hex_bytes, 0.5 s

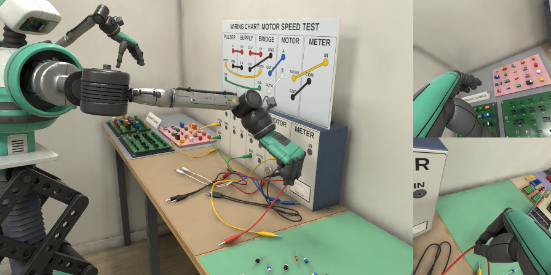R 203 377 803, 8 99 10, 82 -1 -58, 0, tips 14 40 126, 17 51 126, 7 45 62, -10 43 56, -22 42 51. L -320 157 1490, 0 100 0, -70 0 -71, 96, tips 15 12 123, 21 -106 124, 4 -106 125, -13 -107 122, -28 -104 102. Base. Camera 510, 0 31 95, 100 1 0

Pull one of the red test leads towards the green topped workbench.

7C68857C97FF801835FFF800800800800800800800800800800800800800800800800800800800800800000800800800800800800800800800800800800800800800800800800
